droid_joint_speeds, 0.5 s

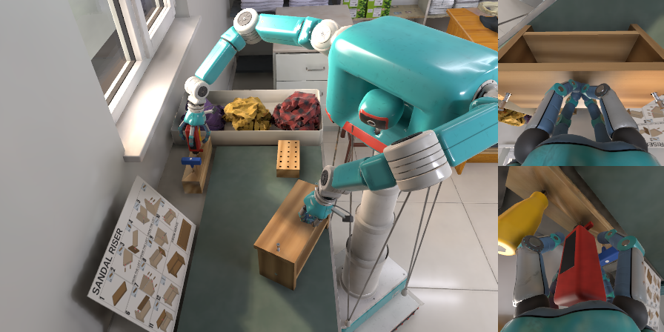R joints 39 84 -71 82 94 -42 -44, 429 -583 169, 25 1 -97, 63 75 18, 65, tips 0 -40 123, 40 0 123, 0 39 123, -39 0 123. L joints 99 23 -120 109 -122 29 -165, 362 8 193, 14 -32 -94, 38 89 -25, 0, tips 0 3 122, 6 0 122, 0 -4 123, -6 0 123. Torso joints 632. Base. Camera 870 534 1090, -38 -63 -68, -82 57 -7

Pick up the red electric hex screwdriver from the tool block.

[0.00, 0.00, 0.00, 0.00, 0.00, 0.00, 0.00, 0.63, 0.000, 0.018, 0.000, -0.014, 0.000, 0.000, 0.000, -0.015, 0.000, 0.015, 0.000, 0.000, 0.00, 0.00, 0.00, 0.00, 0.00, 0.00, 0.00, 1.00, 0.000, 0.000, 0.000, 0.000, 0.000, 0.000, 0.000, 0.000, 0.000, 0.000, 0.000, 0.000, 0.000, 0.000, 0.000, 0.000]
